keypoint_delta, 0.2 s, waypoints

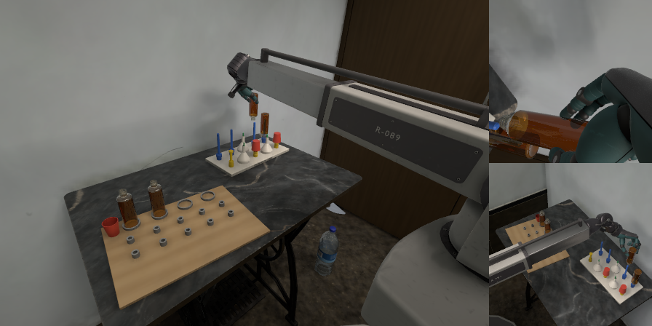R 38 266 1055, 60 72 35, -50 0 86, 32, tips 16 22 122, 24 69 123, 6 68 123, -8 28 64, -17 31 56. Base. Camera 499, 1 48 88, 100 -1 0

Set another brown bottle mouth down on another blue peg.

R506501496493499513508499488t501512497i499495499m500495499r500500499l500500500 B500500500
